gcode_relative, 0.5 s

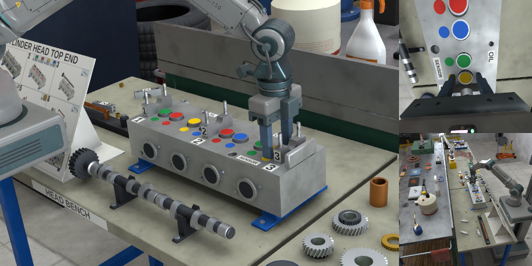R 404 -531 131, 0 0 -100, 100 0 0, 50. Base. Camera -470 -1262 712, 61 67 -43, 71 -70 -9

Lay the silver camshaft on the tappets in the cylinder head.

G91 G1 X-25.2 Y25.0 Z32.2 A0.2 B-2.7 C0.0 S49.6
